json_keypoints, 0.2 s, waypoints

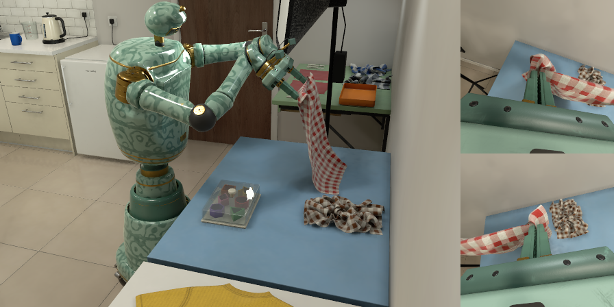R 638 -95 1150, 79 -1 -61, 0 -100 0, 2. L 632 131 1141, 78 9 -62, 12 -99 0, 3. Base. Camera 888 -1595 1638, -28 86 -43, 95 30 -2
{"right": {"points": [543.2, -94.5, 1223.2, 638.3, -84.0, 1149.9, 638.2, -106.3, 1150.0]}, "left": {"points": [538.7, 119.6, 1216.0, 633.2, 119.6, 1141.1, 630.5, 142.1, 1141.2]}, "base": [0.0, 0.0, 0.000]}

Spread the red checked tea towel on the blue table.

{"right": {"points": [565.9, -94.9, 1239.9, 667.7, -83.9, 1176.2, 667.6, -106.6, 1176.2]}, "left": {"points": [562.2, 116.2, 1234.3, 663.6, 118.2, 1169.1, 660.6, 141.1, 1169.2]}}
